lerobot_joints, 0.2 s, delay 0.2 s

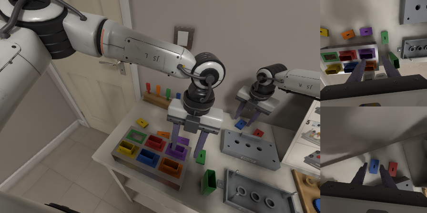R joints 97 20 -121 54 -77 67 -115, 646 -237 36, 15 -10 -98, -55 -83 0, 46. L joints 109 12 -107 99 -65 77 -105, 371 7 119, -14 1 -99, -7 -100 0, 59. Torso joints 389. Base. Camera 149 25 503, 70 21 -69, 28 -96 0
{"right_j1.pos": 96.7, "right_j2.pos": 20.0, "right_j3.pos": -120.7, "right_j4.pos": 53.5, "right_j5.pos": -76.7, "right_j6.pos": 67.0, "right_j7.pos": -115.2, "right_grip.pos": 36, "left_j1.pos": 109.1, "left_j2.pos": 12.3, "left_j3.pos": -107.4, "left_j4.pos": 98.6, "left_j5.pos": -65.1, "left_j6.pos": 76.8, "left_j7.pos": -104.6, "left_grip.pos": 46, "t1.pos": 389.0, "forward.pos": 0.0, "left.pos": 0.0, "turn_left.pos": 0.0}

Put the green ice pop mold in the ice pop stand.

{"right_j1.pos": 96.8, "right_j2.pos": 20.0, "right_j3.pos": -120.7, "right_j4.pos": 53.6, "right_j5.pos": -76.7, "right_j6.pos": 67.1, "right_j7.pos": -115.1, "right_grip.pos": 36, "left_j1.pos": 113.0, "left_j2.pos": -2.5, "left_j3.pos": -106.6, "left_j4.pos": 100.6, "left_j5.pos": -68.6, "left_j6.pos": 69.6, "left_j7.pos": -80.3, "left_grip.pos": 46, "t1.pos": 387.7, "forward.pos": 0.2, "left.pos": 0.0, "turn_left.pos": 0.0}
